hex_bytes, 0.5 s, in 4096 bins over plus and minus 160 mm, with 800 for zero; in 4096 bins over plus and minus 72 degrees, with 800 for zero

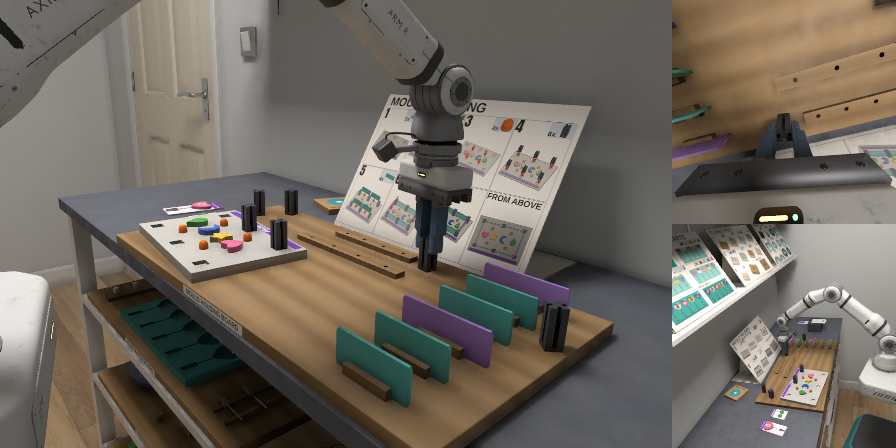R 146 243 724, 0 100 0, -50 0 86, 20. Camera 305, 1 29 96, 100 -2 0

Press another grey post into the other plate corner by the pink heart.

8248156FC800800800FFB
